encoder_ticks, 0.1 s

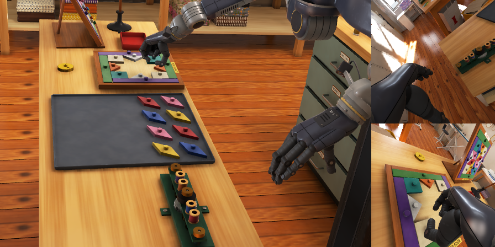R joints 88 97 -116 91 54 -41 73, 444 -565 63, 5 -5 -100, 71 -70 7, 10, tips 18 29 107, 18 65 108, 6 43 74, -10 40 66, -22 40 58. L joints -95 -67 142 126 79 -112 21, 335 347 252, 0 0 -100, -100 0 0, 96, tips 15 12 123, 21 -106 124, 4 -106 125, -13 -107 122, -28 -104 102. Torso joints 549. Base. Camera 812 1149 827, -25 -84 -49, -97 23 10
3047,3157,727,3088,2659,1578,2875,10,18,29,107,18,65,108,6,43,74,-10,40,66,-22,40,58,971,1291,3669,3486,2951,772,2286,96,15,12,123,21,-106,124,4,-106,125,-13,-107,122,-28,-104,102,549,0,0,2048

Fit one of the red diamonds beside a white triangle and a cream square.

3015,3153,738,3157,2607,1529,2938,10,18,29,107,18,65,108,6,43,74,-10,40,65,-21,39,60,971,1289,3670,3485,2952,772,2287,96,15,12,123,21,-106,124,4,-106,125,-13,-107,122,-28,-104,102,548,0,0,2048
